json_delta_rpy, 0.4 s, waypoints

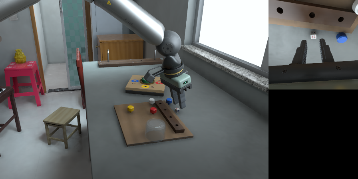R 712 -141 37, 30 -3 -95, 11 99 0, 26. Base. Camera 187 -629 383, 52 76 -39, 83 -56 1

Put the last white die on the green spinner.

{"arm": {"position": {"x": 0.2, "y": 1.5, "z": -16.8}, "rotation": {"roll": 0.0, "pitch": 0.0, "yaw": -2.0}}}
